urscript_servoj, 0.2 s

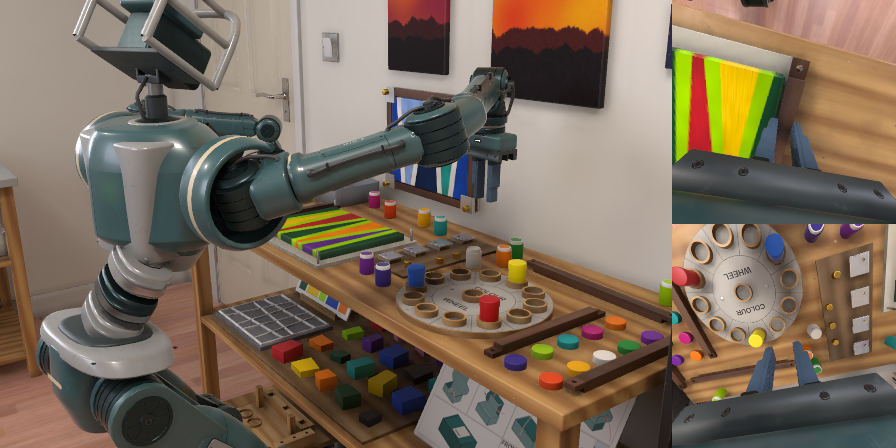R joints 114 44 -105 72 105 -98 36, 541 -315 182, -1 0 -100, 16 99 0, 26. L joints 98 57 -102 99 93 -82 34, 476 290 42, 3 -2 -100, 13 99 -2, 19. Torso joints 261. Base. Camera -551 -1158 541, 62 73 -29, 76 -65 -3
servoj([1.9828, 0.7697, -1.8244, 1.2533, 1.8407, -1.7047, 0.6272]) # right
rq_move(196) # right
servoj([1.7074, 0.9944, -1.7724, 1.7313, 1.6282, -1.4390, 0.5970]) # left
rq_move(211) # left
set_torso([0.261])
set_base([0.000, 0.000, 0.0000])

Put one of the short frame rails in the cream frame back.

servoj([1.9830, 0.8517, -1.8266, 1.3306, 1.8212, -1.6976, 0.6238]) # right
servoj([1.7126, 0.9922, -1.7711, 1.7288, 1.6297, -1.4525, 0.6053]) # left
rq_move(176) # left
set_base([0.000, 0.000, -0.0001])
